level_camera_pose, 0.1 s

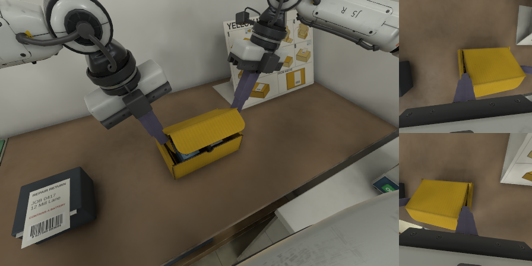R 101 311 386, -22 97 -10, 87 24 42, 0. L -90 312 278, 20 97 15, 80 -25 54, 0. Base. Camera 440, 0 73 68, 100 0 0
R525578347478597490587524542000 L477578320520597515580475554000 B500500500

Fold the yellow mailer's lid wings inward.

R526583344477597489587526542000 L480584317521597514580474554000
